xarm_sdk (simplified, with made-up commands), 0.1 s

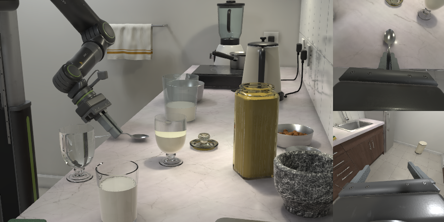R 617 -247 199, 81 44 -38, 51 -85 11, 110. L 208 556 20, 3 69 -72, 100 -5 0, 9. Camera 1315 961 382, -94 -22 -25, -22 97 -1
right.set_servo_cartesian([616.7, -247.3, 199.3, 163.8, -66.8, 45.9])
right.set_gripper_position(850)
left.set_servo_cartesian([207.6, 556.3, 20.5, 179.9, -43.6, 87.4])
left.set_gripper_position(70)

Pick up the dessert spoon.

right.set_servo_cartesian([616.3, -247.0, 199.6, 163.6, -66.9, 46.1])
left.set_servo_cartesian([206.8, 551.2, 16.7, 180.2, -43.5, 87.8])
left.set_gripper_position(279)
